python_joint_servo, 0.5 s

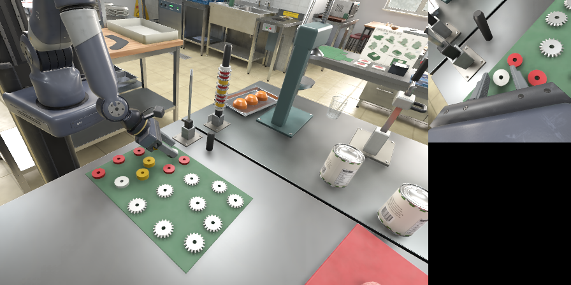R joints 10 47 112 102 36 29, 505 52 25, 50 50 -71, 71 -71 0, 48. Torso joints 495. Base. Camera 859 -420 512, -32 73 -61, 87 48 11
arm.servo_j([0.177, 0.827, 1.953, 1.787, 0.631, 0.509])
arm.gripper.move(0.048)
torso.move(0.495)
base.move(0.000, 0.000, 0.000)

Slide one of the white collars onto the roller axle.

arm.servo_j([0.177, 0.853, 1.947, 1.814, 0.636, 0.475])
arm.gripper.move(0.034)
